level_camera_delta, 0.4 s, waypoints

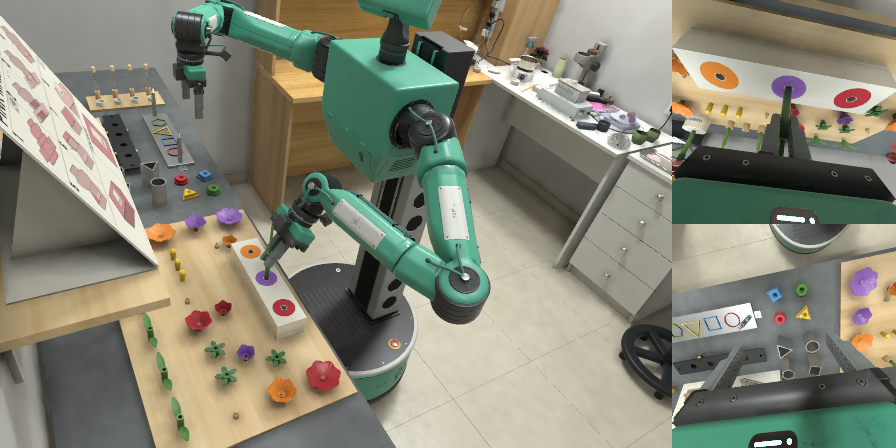R -302 654 1288, 0 100 0, 49 0 -87, 110. L -38 801 858, -49 82 -29, 49 -1 -87, 11. Base. Camera 922, 9 62 78, 99 -15 0

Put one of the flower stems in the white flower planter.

R500500500 L500510500501500501498 B500499500
